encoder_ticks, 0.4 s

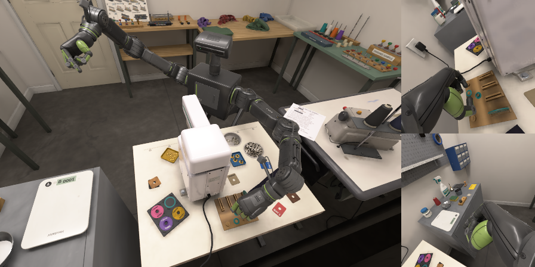R joints 137 38 -93 57 97 -73 76, 601 -252 1183, 44 64 -63, 82 -58 -2, 0, tips 21 44 80, 17 48 125, 6 44 74, -10 40 66, -22 39 60. L joints 105 55 -94 49 119 -75 -40, 587 438 827, -3 -8 -100, -83 56 -2, 14, tips 17 -26 106, 17 -67 108, 6 -44 74, -10 -40 66, -22 -39 60. Torso joints 152. Base. Camera 904 412 1515, -60 -32 -73, -51 86 4
3603,2485,991,2698,3152,1213,2915,0,21,44,80,17,48,125,6,44,74,-10,40,66,-22,39,60,3242,2679,977,2605,3399,1196,1593,14,17,-26,106,17,-67,108,6,-44,74,-10,-40,66,-22,-39,60,152,0,0,2048

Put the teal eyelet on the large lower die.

3603,2484,991,2698,3152,1212,2915,0,21,44,80,17,48,125,6,43,75,-10,40,66,-22,39,60,3223,2641,1002,2539,3416,1140,1456,13,17,-27,106,17,-66,107,6,-43,74,-10,-40,66,-22,-39,60,152,0,0,2048
